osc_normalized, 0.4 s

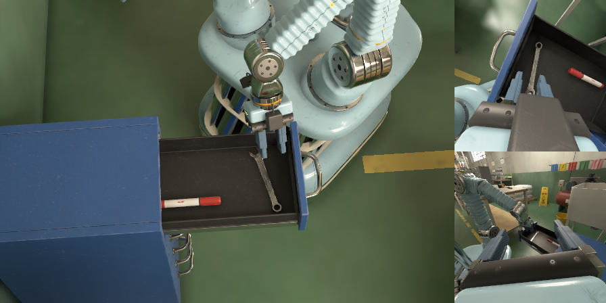R 374 -174 364, 4 99 -12, 99 -2 15, 94. L 381 197 96, 27 37 -89, 86 -51 5, 33. Camera 1018 648 1584, -34 -31 -89, -66 75 -1

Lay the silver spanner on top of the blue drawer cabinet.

[0.000, 0.000, 0.000, 0.000, 0.000, 0.000, -1.00, 0.065, -0.016, -0.063, 0.092, 0.015, 0.048, 0.29]
